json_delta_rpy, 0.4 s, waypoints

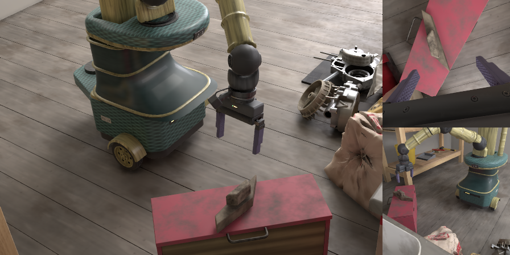R 607 -344 454, -2 -17 -99, -100 9 0, 109. Camera 1279 -1304 1330, -53 62 -58, 79 60 -8

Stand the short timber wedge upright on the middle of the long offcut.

{"arm": {"position": {"x": 3.3, "y": 2.4, "z": 0.5}, "rotation": {"roll": 0.0, "pitch": 0.0, "yaw": 0.2}}}
